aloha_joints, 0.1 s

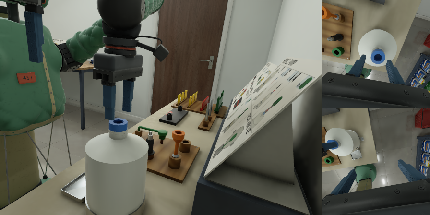R joints 136 67 -111 113 -66 103 -135, 622 -412 357, 0 0 -100, 0 -100 0, 110. L joints 124 3 -111 88 125 -75 72, 705 -230 245, 0 1 -100, -4 -100 -1, 54. Torso joints 487. Camera 928 -582 394, -32 90 -31, 93 36 10
[2.163, 0.050, -1.942, 1.533, 2.188, -1.312, 1.248, 0.49, 2.379, 1.165, -1.940, 1.967, -1.148, 1.803, -2.349, 1.00, 0.487]

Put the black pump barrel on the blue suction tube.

[2.189, 0.111, -1.941, 1.576, 2.194, -1.327, 1.233, 0.49, 2.378, 1.164, -1.940, 1.966, -1.148, 1.802, -2.348, 1.00, 0.487]
